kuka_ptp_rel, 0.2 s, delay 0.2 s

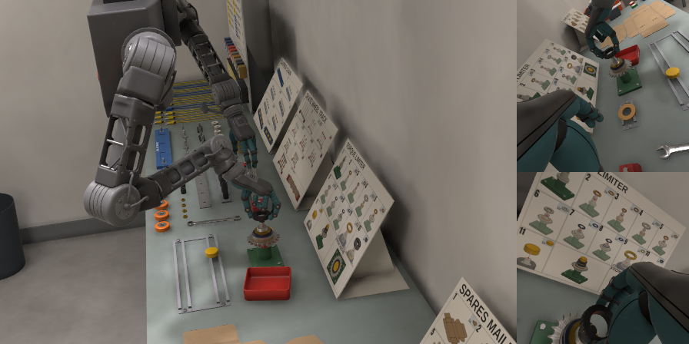R joints -29 23 -37 130 -35 -77 66, 275 -142 152, 0 -1 -100, 94 -34 0, 42, tips 15 18 124, 24 75 125, 6 75 125, -10 43 56. L joints 71 74 -124 131 41 -20 5, 272 185 182, 1 0 -100, -34 94 -1, 96, tips 15 12 123, 23 -106 124, 6 -106 125, -10 -40 66. Torso joints 613. Camera 85 -1766 1024, 11 90 -41, 98 -16 -9

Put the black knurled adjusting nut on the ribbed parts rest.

R: PTP_REL {A1 1.07, A2 8.16, A3 -0.42, A4 2.74, A5 7.97, A6 6.11, A7 -6.78}
R: GRIP(27.0)
L: PTP_REL {A1 -4.07, A2 -4.97, A3 4.30, A4 0.26, A5 -6.76, A6 -4.44, A7 9.05}
